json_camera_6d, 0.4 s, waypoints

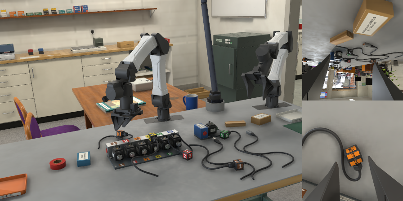R -139 115 1376, 4 97 22, 51 -21 83, 53. L 499 -15 1470, -46 84 -28, 63 9 -77, 75. Camera 551, -6 -96 -29
{"right": {"position": [-0.139, 0.115, 1.376], "rotation": [-0.859, -0.084, 0.505, 0.511, -0.209, 0.834], "gripper": 0.053}, "left": {"position": [0.499, -0.015, 1.470], "rotation": [0.626, 0.529, 0.573, 0.631, 0.089, -0.771], "gripper": 0.075}}

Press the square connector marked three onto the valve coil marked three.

{"right": {"position": [-0.138, 0.132, 1.382], "rotation": [-0.921, -0.061, 0.384, 0.387, -0.036, 0.922], "gripper": 0.046}, "left": {"position": [0.499, -0.015, 1.470], "rotation": [0.626, 0.529, 0.573, 0.631, 0.088, -0.771], "gripper": 0.075}}
